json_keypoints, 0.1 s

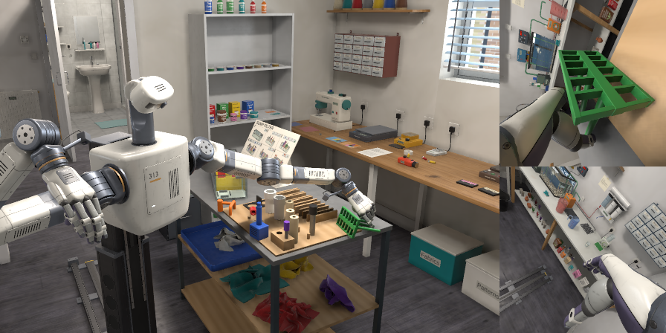R 320 -420 426, 0 0 -100, 100 0 0, 96, tips 15 -12 123, 21 106 124, 4 106 125, -13 107 122, -28 104 102. L 532 753 20, 29 39 -87, -80 61 0, 33, tips 15 -13 125, 15 -77 125, 7 -44 68, -10 -40 60, -21 -40 54. Base. Camera 1133 -932 869, -55 77 -33, 81 58 -1
{"right": {"points": [320.4, -420.2, 545.6, 262.3, -420.2, 425.7, 378.3, -420.2, 425.5], "thumb": [15.0, -12.1, 123.1], "index": [21.1, 105.7, 124.2], "middle": [4.0, 106.3, 125.3], "ring": [-12.5, 106.7, 121.6], "little": [-28.1, 104.4, 102.2]}, "left": {"points": [496.3, 706.0, 124.8, 510.6, 769.0, 20.3, 552.7, 737.0, 20.1], "thumb": [15.3, -12.6, 124.6], "index": [15.1, -77.5, 125.4], "middle": [6.6, -43.6, 67.7], "ring": [-9.8, -40.0, 59.9], "little": [-21.1, -39.5, 54.4]}, "base": [0.0, 0.0, 0.000]}

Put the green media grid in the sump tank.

{"right": {"points": [320.3, -420.5, 545.8, 262.2, -420.5, 425.9, 378.2, -420.5, 425.8]}, "left": {"points": [495.8, 706.3, 145.5, 514.6, 761.9, 39.1, 544.8, 738.9, 39.2], "thumb": [16.0, -25.3, 123.5], "index": [16.1, -65.9, 123.7], "middle": [6.6, -43.7, 65.5], "ring": [-9.9, -41.0, 57.9], "little": [-20.9, -40.0, 52.6]}}
